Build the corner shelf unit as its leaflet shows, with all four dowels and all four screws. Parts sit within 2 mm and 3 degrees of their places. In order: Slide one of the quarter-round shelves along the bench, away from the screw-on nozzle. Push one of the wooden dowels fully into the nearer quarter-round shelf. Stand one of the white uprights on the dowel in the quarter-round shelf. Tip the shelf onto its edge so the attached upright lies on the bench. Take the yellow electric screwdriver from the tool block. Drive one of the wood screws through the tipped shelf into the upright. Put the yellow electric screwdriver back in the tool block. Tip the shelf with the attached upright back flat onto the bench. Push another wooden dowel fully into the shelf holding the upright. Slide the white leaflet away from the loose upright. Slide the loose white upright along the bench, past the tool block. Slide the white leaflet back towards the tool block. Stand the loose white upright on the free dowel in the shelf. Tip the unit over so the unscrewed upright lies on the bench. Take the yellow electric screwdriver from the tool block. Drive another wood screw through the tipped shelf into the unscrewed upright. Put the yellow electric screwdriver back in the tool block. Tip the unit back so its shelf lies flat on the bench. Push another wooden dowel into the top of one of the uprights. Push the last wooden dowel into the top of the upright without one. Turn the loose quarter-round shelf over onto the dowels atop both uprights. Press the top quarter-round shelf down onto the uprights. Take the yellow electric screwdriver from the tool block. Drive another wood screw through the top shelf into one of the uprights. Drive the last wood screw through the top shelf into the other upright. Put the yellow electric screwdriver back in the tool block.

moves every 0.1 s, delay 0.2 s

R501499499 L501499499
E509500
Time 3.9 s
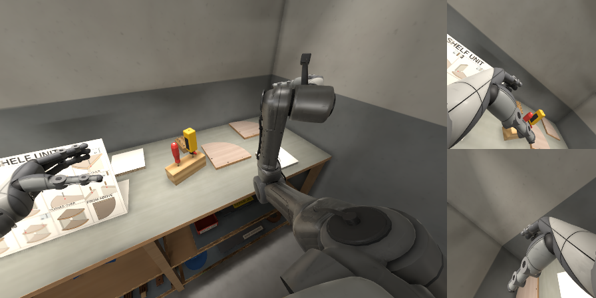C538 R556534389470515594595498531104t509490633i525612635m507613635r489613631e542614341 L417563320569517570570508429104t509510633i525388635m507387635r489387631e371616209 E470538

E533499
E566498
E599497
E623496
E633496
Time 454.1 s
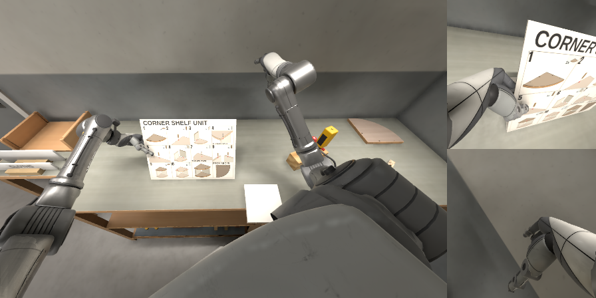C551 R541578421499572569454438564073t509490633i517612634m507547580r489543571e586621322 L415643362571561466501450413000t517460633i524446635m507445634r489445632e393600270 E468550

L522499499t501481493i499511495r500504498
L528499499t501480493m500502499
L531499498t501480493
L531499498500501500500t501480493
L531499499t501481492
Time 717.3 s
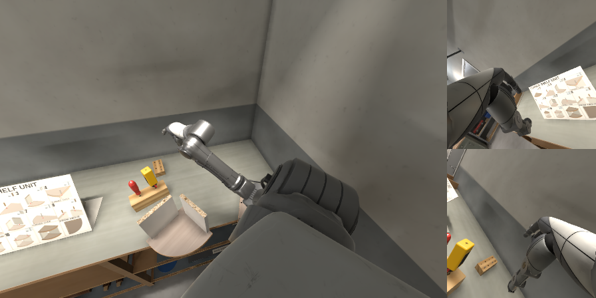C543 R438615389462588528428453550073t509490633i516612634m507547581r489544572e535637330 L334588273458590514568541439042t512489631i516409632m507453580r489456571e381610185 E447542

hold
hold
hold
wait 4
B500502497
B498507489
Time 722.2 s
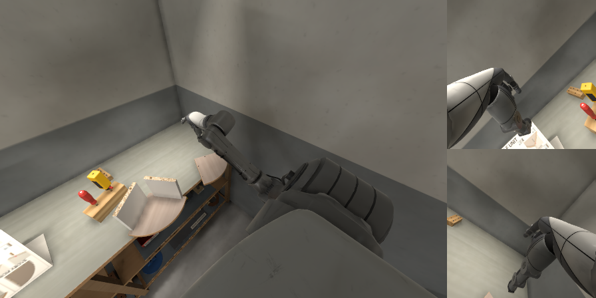C547 R480613400469588536441453566073t509490633i516612634m507547581r489544572e560635319 L351586316464590524550541424042t512489631i516409632m507453580r489456571e374608218 E462547

E611534
E580525
hold
hold
hold
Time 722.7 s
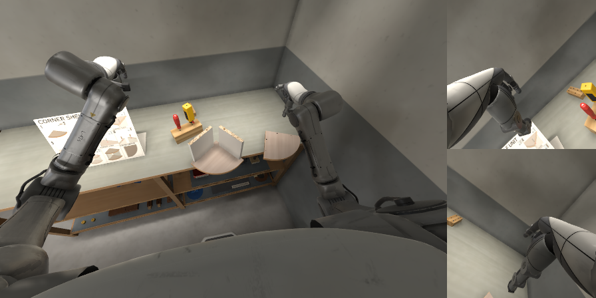C556 R566611390491588546482453586073t509490633i516612634m507547581r489544572e596632279 L412583380480590539506541409042t512489631i516409632m507453580r489456571e383605284 E491556

hold
hold
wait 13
R493503494500496498500
R486508489500492496500
R479513484501487494500
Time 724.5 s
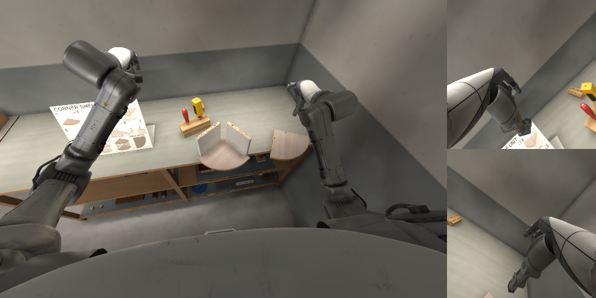C557 R572610387493588547485453587073t509490633i516612634m507547581r489544572e597632276 L418583384482590540502541409042t512489631i516409632m507453580r489456571e386605289 E494557

R474516480501484493500
R472518479501483492500
R471518479500483492500
R471518479500483492500
R472518479500482492500
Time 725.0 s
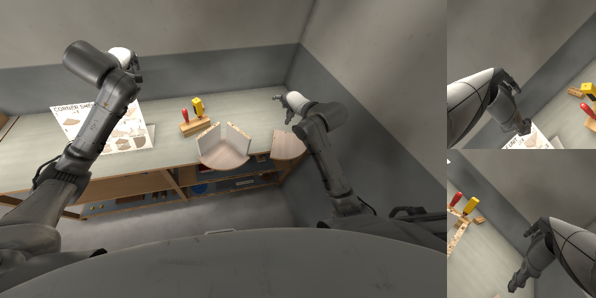C557 R559619378493588546457456579073t509490633i516612634m507547581r489544572e602632268 L418583384482590540502541409042t512489631i516409632m507453580r489456571e385605289 E494557

R472518479500482492500
R472518479500482493500
R471518479501482493500
R471518479501483492500
R471518479500483492500e505495506
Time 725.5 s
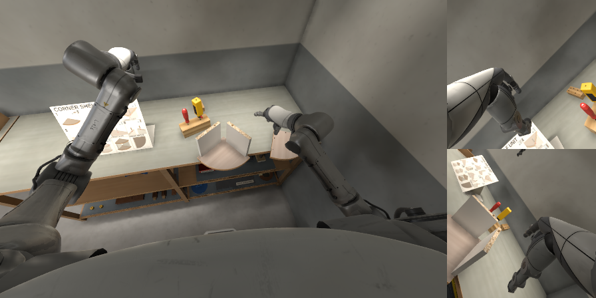C557 R544629367492589544429464560073t509490633i516612634m507547581r489544572e609629265 L418583384482590540502541409042t512489631i516409632m507453580r489456571e386605289 E494557

R471518479500482492500e504495509
R472518480500482492500
R472518479500483492500
R472518479500483492500
R471518479500483493500
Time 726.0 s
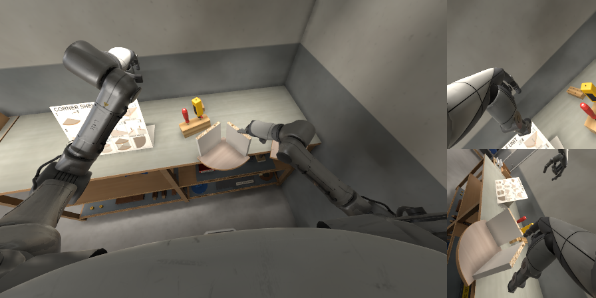C557 R529639357492590543409476534073t509490633i516612634m507547581r489544572e612626267 L418583384482590540502541409042t512489631i516409632m507453580r489456571e386605289 E494557

R471519479500483493500
R472521480500483492500
R473529481500483492500
R475536482500485493500e487505510
R482544486500489496500e486509500
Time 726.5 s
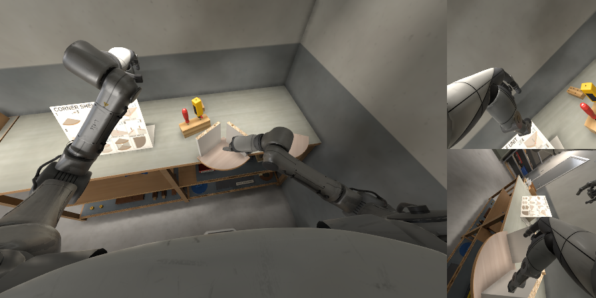C557 R512653345493591541400492500073t509490633i516612634m507547581r489544572e609625276 L418583384482590540502541409042t512489631i516409632m507453580r489456571e386605289 E494557

R489549491500493498500
R496550495500497499500
R499547498
R501537499
R501524499
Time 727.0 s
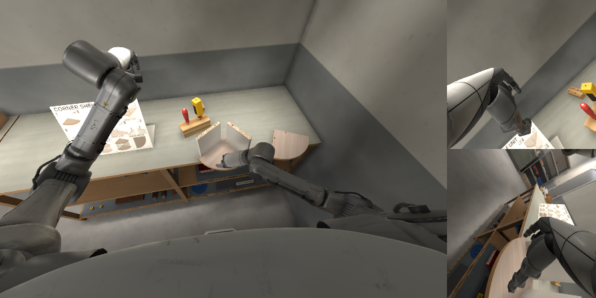C557 R507678341493591540401497489073t509490633i516612634m507547581r489544572e604630273 L418583384482590540502541409042t512489631i516409632m507453580r489456571e386605289 E494557

R501511499
R500503499
hold
hold
hold
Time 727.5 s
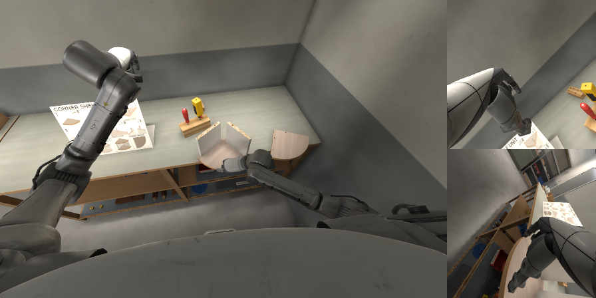C557 R507685341493591540401497489073t509490633i516612634m507547581r489544572e603631272 L418583384482590540502541409042t512489631i516409632m507453580r489456571e386605289 E494557

hold
R501499499
hold
R501499499
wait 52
R500504499
R500510499
R501517499
R501521499
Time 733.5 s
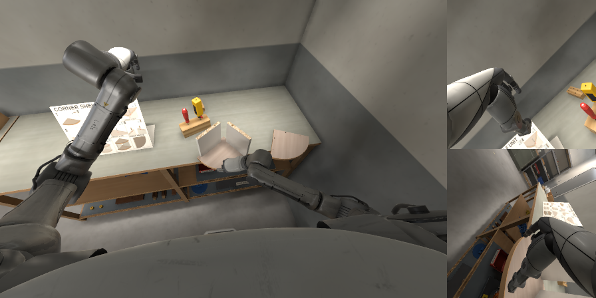C557 R507685341493591540401497489073t509490633i516612634m507547581r489544572e603631272 L418583384482590540502541409042t512489631i516409632m507453580r489456571e386605289 E494557

R500519501
R499514504
R499507508
R499502511e494500509
R498499514
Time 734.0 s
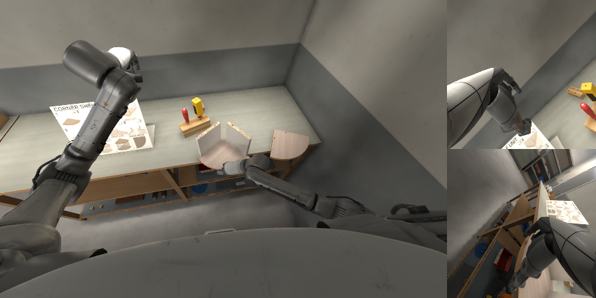C557 R507695342493591540401497489073t509490633i516612634m507547581r489544572e600632272 L418583384482590540502541409042t512489631i516409632m507453580r489456571e386605289 E494557

R498499516
R497498518
R498497515
R499492504
R501484496
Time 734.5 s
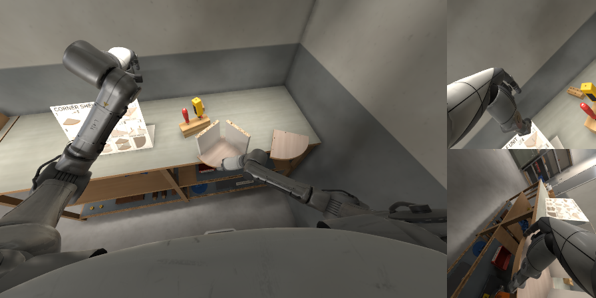C557 R506696350493591540401497489075t509489633i518612634m507547581r489544572e597631279 L418583384482590540502541409042t512489631i516409632m507453580r489456571e386605289 E494557

R501470494t500502501
R501459496t500501500
R500453498
R500455499
R501465500e505493509
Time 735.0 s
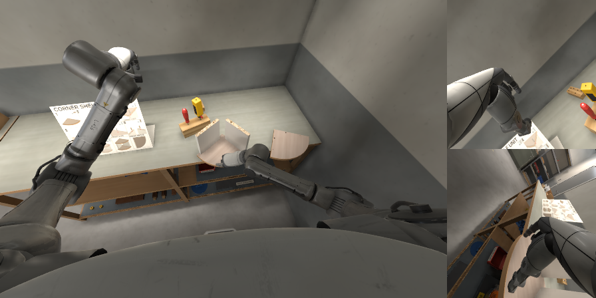C557 R506684349493591540401497489073t509490633i516612634m507547581r489544572e601629279 L418583384482590540502541409042t512489631i516409632m507453580r489456571e386605289 E494557

R500475500
R500487499
hold
hold
hold
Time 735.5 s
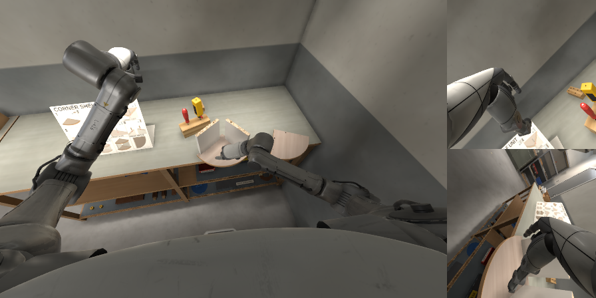C557 R506668349493591540401497489073t509490633i516612634m507547581r489544572e604626282 L418583384482590540502541409042t512489631i516409632m507453580r489456571e386605289 E494557

hold
E498499
E482496
E452490
E418483
E394478
E388476
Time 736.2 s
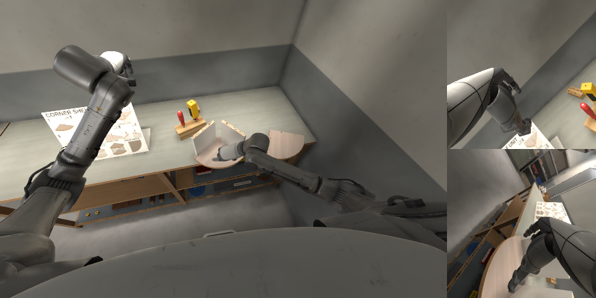C556 R498668349490591540402497483073t509490633i516612634m507547581r489544572e600626289 L408583378479590539508541409042t512489631i516409632m507453580r489456571e382605281 E490556

E402479
E434486
hold
hold
hold
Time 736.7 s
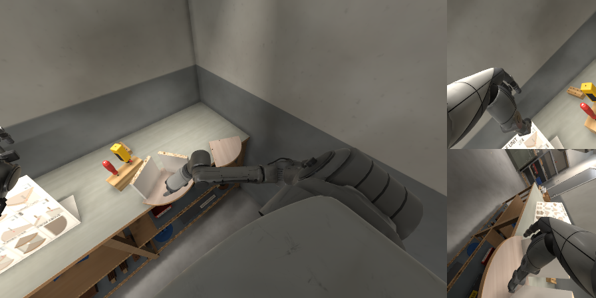C550 R441670332472591529423497436073t509490633i516612634m507547581r489544572e560628330 L349585312463590524552541425042t512489631i516409632m507453580r489456571e374607215 E460549

hold
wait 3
Ri501500501m500500502
Ri504500501m499502518r500498510
Ri507500501m498523543r499503533
Ri507500501m499546548r497537556
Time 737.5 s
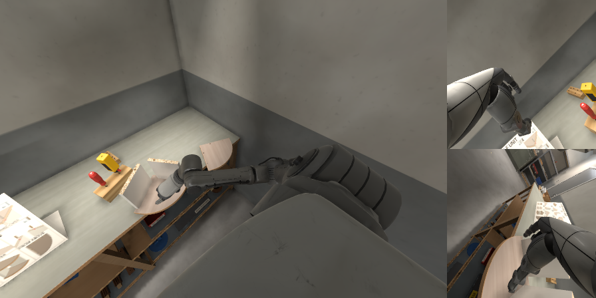C549 R436671329470591528426497432073t509490633i517613634m507547582r489544572e555628332 L345585305462590522555541427042t512489631i516409632m507453580r489456571e375607209 E457549

Ri505500500m501560534r498565548
Rm501539514r498559526
Rm501522502r502536504
Rt500499500m500509500r502515498
Rt500502500i500503499m500500499r502502499
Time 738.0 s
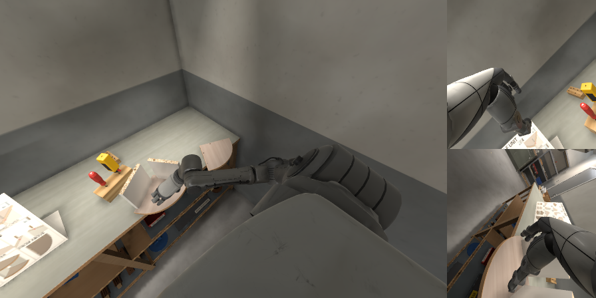C549 R436671329470591528426497432100t509491633i524609636m506605636r487603633e555628332 L345585305462590522555541427042t512489631i516409632m507453580r489456571e375607209 E457549

R506498503504498499500t501506501i500500499m500493500r501495499
R514498509508496498500t501510501i500496500m500489500r500490500
R521498514512493498500t502510500i500493499m500489500r500489500
R526497517514491497500t502510500m500489500r500489500
R528497519516491496500t502510500i501498498m500489500r500489500
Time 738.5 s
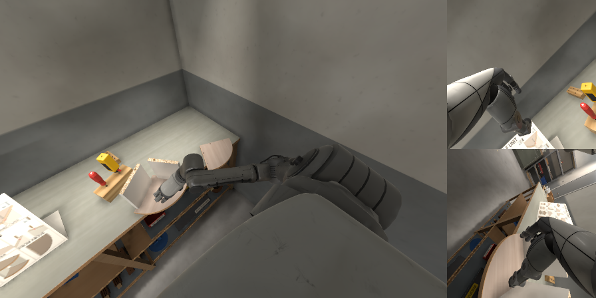C549 R440670332471589534429504430088t510498634i524603638m506601635r489603631e557627334 L345585305462590522555541427042t512489631i516409632m507453580r489456571e375607209 E457549

R528497519516491496500t502510500i501497499m500489500r500489500
R529498519516491496500t502511500i500493500m500489500r500489500
R528498519516491496500t502510500i500490500m500495500r500495500e520485507
R528498519517491496500t501503500i500489500m500495500r500495500
R528497519517491496500t500503500i500489500
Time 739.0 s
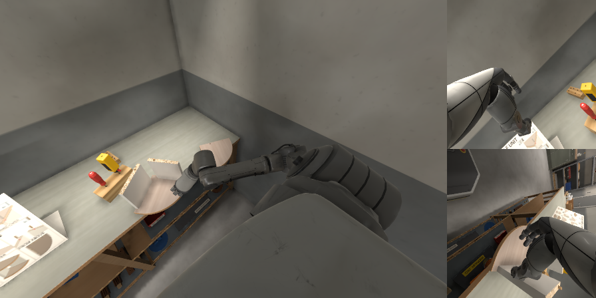C549 R454668343468578554443529423060t513514634i525595636m506584635r489585631e567617341 L345585305462590522555541427042t512489631i516409632m507453580r489456571e375607209 E457549

R529498520516492496500t500503500i500496500
R529498520516492496500i500496500
R529498520517491496500t500502500m500499500
R528498519517491496500t501511498i500492499m500497499
R528498520516491496500t500501500i500498500m500501500
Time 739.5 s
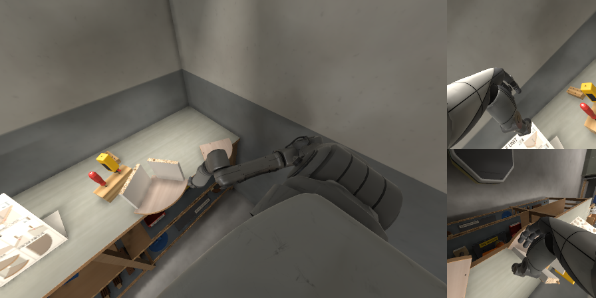C549 R470667356462560570460558429046t513520634i525584636m506581635r489582631e582607343 L345585305462590522555541427042t512489631i516409632m507453580r489456571e375607209 E457549

R529498520516491496500
R529498520516491496500t499495501
R529498520517492496500
R529498520517492496500
R528499520516491496500
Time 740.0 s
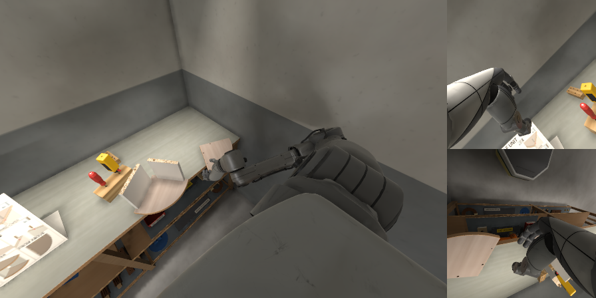C549 R484665366454543578474578442044t514521634i525581636m506582635r489582631e591598342 L345585305462590522555541427042t512489631i516409632m507453580r489456571e375607209 E457549

R528499520516491496500
R529498521517491496500
R529498521517491497500e519493485
R528499521517491497500
R528502521517491497500
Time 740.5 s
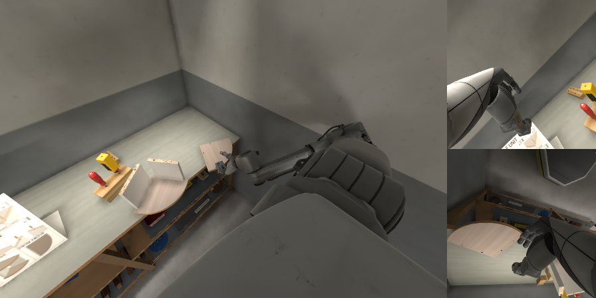C549 R499664379442520579489594468045t514520634i525581636m506582635r489582631e604589337 L345585305462590522555541427042t512489631i516409632m507453580r489456571e375607209 E457549

R527507522516492496500
R524518523516492496500
R520530523515492497500
R512542518510495498500
R503549513505498499500
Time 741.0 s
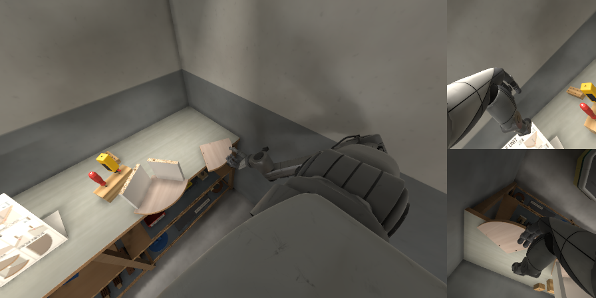C549 R511669391431503573498600493045t514520634i525581636m506582635r489582631e610593328 L345585305462590522555541427042t512489631i516409632m507453580r489456571e375607209 E457549

R496550508
R493549506501500500500
R493539504
R494527501
R496514501
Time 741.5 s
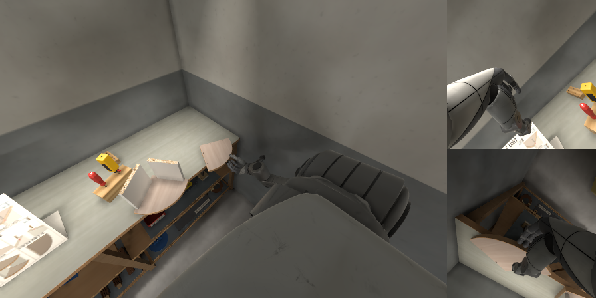C549 R511694397428499570499600501045t514520634i525581636m506582635r489582631e596624305 L345585305462590522555541427042t512489631i516409632m507453580r489456571e374607209 E457549

hold
hold
hold
hold
hold
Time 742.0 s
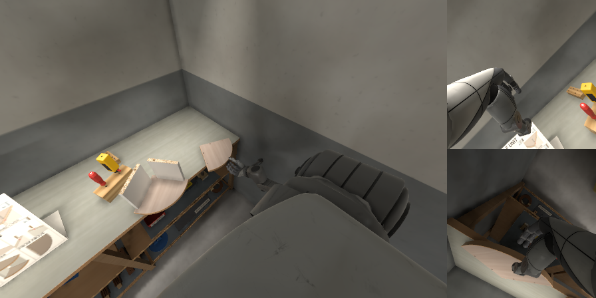C549 R510700398429499570499600501045t514520634i525581636m506582635r489582631e587633299 L345585305462590522555541427042t512489631i516409632m507453580r489456571e375607209 E457549

hold
R499499498
hold
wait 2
R496499505
R491499511499501499500
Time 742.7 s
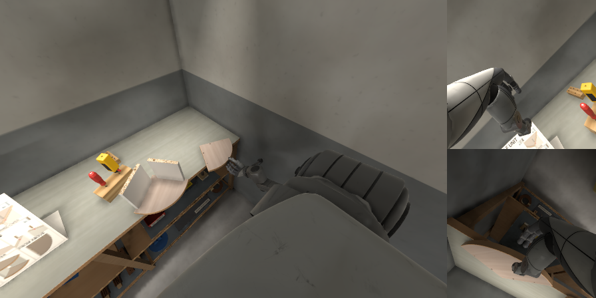C549 R510700398429499570499600501045t514520634i525581636m506582635r489582631e587633299 L345585305462590522555541427042t512489631i516409632m507453580r489456571e375607209 E457549

R486499516
R484498519
R482499519
R483498517
R485499514
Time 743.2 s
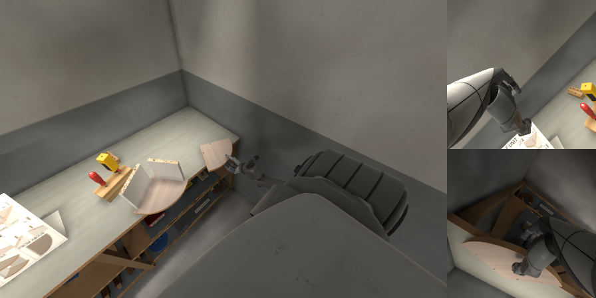C549 R504700405429500571500600500045t514520634i525581636m506582635r489582631e582632310 L345585305462590522555541427042t512489631i516409632m507453580r489456571e375607209 E457549

R489499511
R493499506
hold
hold
hold
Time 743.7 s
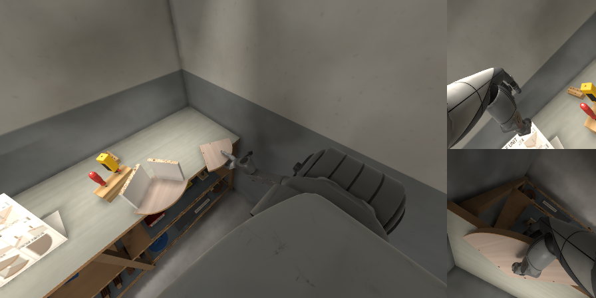C549 R498700411429500571500600500045t514520634i525581636m506582635r489582631e577632315 L345585305462590522555541427042t512489631i516409632m507453580r489456571e375607209 E457549

hold
hold
Rt501504500i500496500m500497500r500496500
Rt501506500i500494500m500495500r500495500
Ri500494500r500495500
Rt501504500i500494500m500495500r500495500
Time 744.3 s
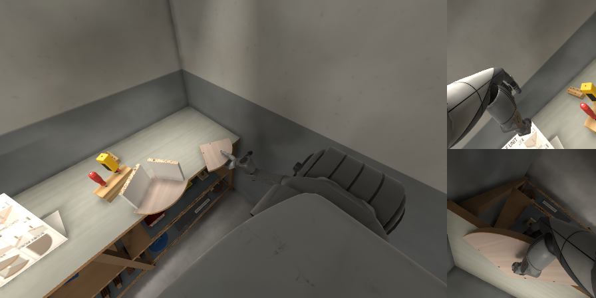C549 R498700411429500571500600500039t514523634i525578636m506579635r489579631e577631315 L345585305462590522555541427042t512489631i516409632m507453580r489456571e375607209 E457549

Rt501504500i500494500m500495500r500495500
Ri500494500m500495500r500495500
Rt501504500i500494500m500495500r500495500
Rt501504500i500494500m500495500r500495500
Rt501504500i500494500m500495500r500495500
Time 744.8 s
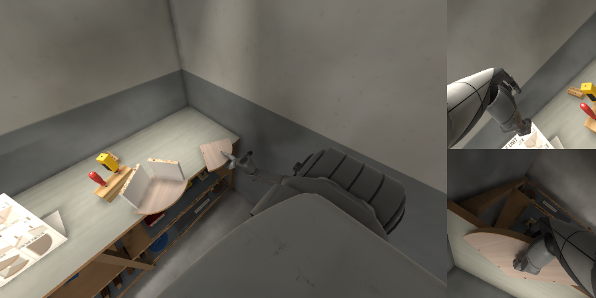C549 R498700411429500571500600500026t515529634i525570636m506572635r489572631e577631315 L345585305462590522555541427042t512489631i516409632m507453580r489456571e375607209 E457549

Rt501504500i500494500m500495500r500495500
Rt501504500i500499499m500495500r500495500
Rt501504500m500495500r500495500
Rt500501500i500497499m501500500r500494500
Rt501515495i498488497m500496498r500497499
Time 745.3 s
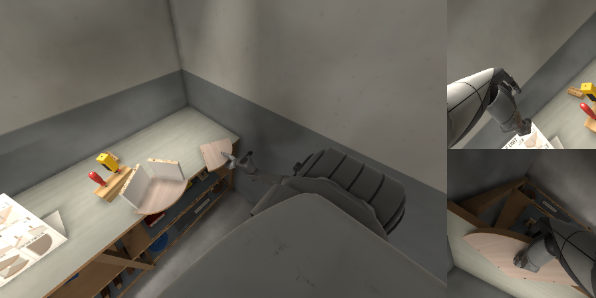C549 R498700411429500571500600500016t516533634i525565636m506565636r489565632e577632315 L345585305462590522555541427042t512489631i516409632m507453580r489456571e375607209 E457549

Rt503529488i497480493m500492495r500494498
Rt505539481i496475489m499488494r500491497
Rt505538482r500492497
Rt505538481
Rt504538481r500492497
Rt504538481
Rt504537481
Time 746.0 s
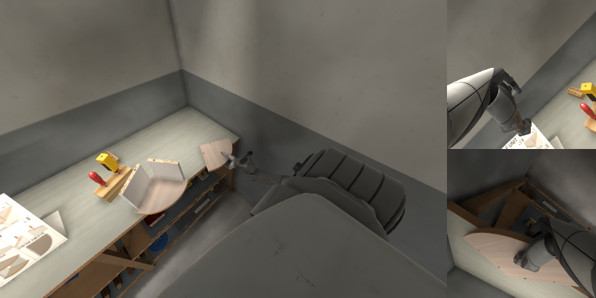C549 R498700411429500571501600500012t516536634i523563636m506564635r489564632e577631315 L345585305462590522555541427042t512489631i516409632m507453580r489456571e375607209 E457549

R500494499t504537481
R500485499t504537482
R501471498t504537482
R503459496t504537482m500490496e534452541
R505449495500500501500t504538482
R505445493499500502500t503538482
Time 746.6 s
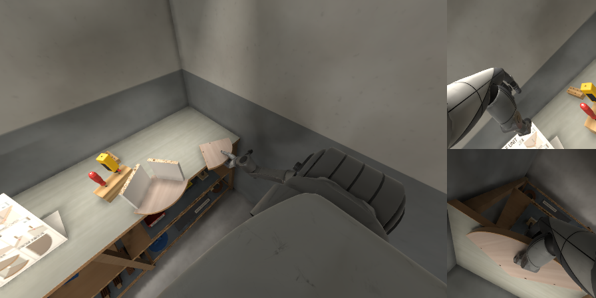C549 R498695411430501571501600500012t516536634i523564636m506564634r488563632e583624322 L345585305462590522555541427042t512489631i516409632m507453580r489456571e375607209 E457549

R500445495498503506500t503538482
R494449498497506510500t503538482
R488456502496509513500t503538482
R485464504495510515500t503538482
R484471506494510515500t503538482
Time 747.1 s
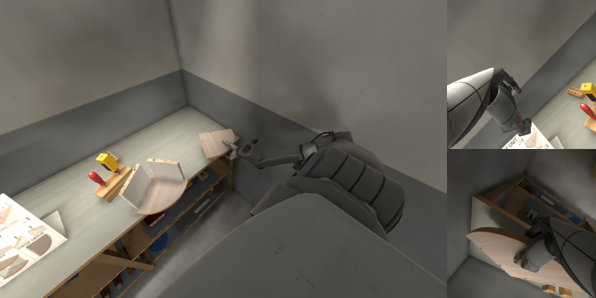C549 R499669409433499575494600496012t516536634i523564636m506564635r488563632e596597339 L345585305462590522555541427042t512489631i516409632m507453580r489456571e375607208 E457549

R485476506494510515500t503538482r500493497
R485477506495511515500t503538482
R485478505495511515500t502538482
R484478505495510515500t502538482
R484478505494510515500t502538482
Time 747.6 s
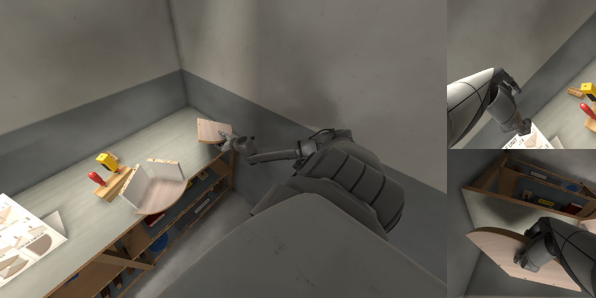C549 R492654413451493587467594488012t516536634i523564636m506564635r488562631e595598339 L345585305462590522555541427042t512489631i516409632m507453580r489456571e375607208 E457549

R484478505494511515500t502538482
R484477506494511514500t502538482
R484478504494510514500t502538482
R484478503494510515500t502538482i498476490
R485479501494510515500t502538482
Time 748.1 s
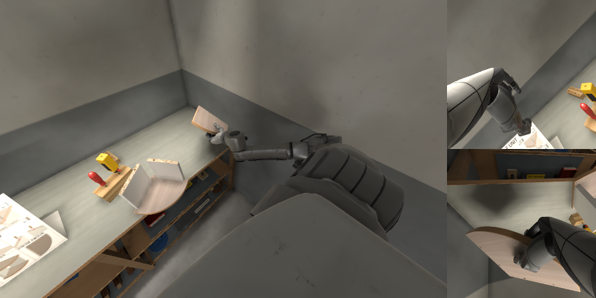C549 R484643418473495596439578487012t516536634i523564636m506563635r488562631e588605340 L345585305462590522555541427042t512489631i516409632m507453580r489456571e375607209 E457549

R485479500493509514500t501538482i497477490
R485479500493509514500t502538482i494481492
R485479499493509514500t502539482r501490496
R485479498492509514500t502539481
R486479497492509514500t502538482i497478491
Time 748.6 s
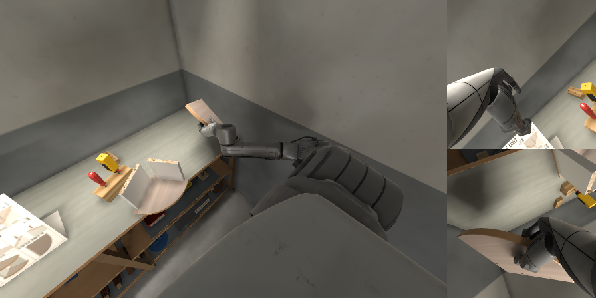C549 R477633419491505599419557490012t516535634i526562636m506564635r488564632e579611340 L345585305462590522555541427042t512489631i516409632m507453580r489456571e375607209 E457549

R486480496492509515500t502538482i497477490r500492497
R487481496492508515500t502539482i495479491
R487480495492508514500t502540481i490485493r500490496
R487480494492508514500t502540481m500491496
R487481494492507514500t502539481i496479490
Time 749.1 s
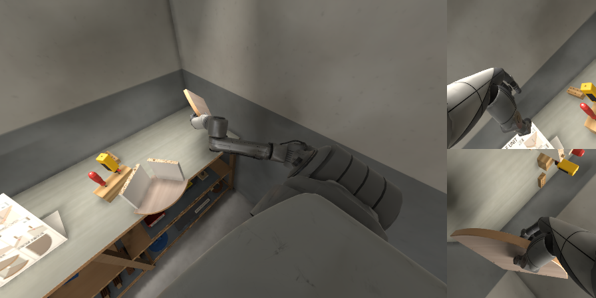C549 R470625419502519598406535495012t516534634i530560635m506564635r489565632e571616340 L345585305462590522555541427042t512489631i516409632m507453580r489456571e375607208 E457549

R487481494492507514500t502537482i497475489
R487480493491508514500t502537482
R487480493491508514500t502538482i495478490m499490495
R487481492491507514500t502537482i501474489r499494497
R487481491491507514500t501537482i501473488
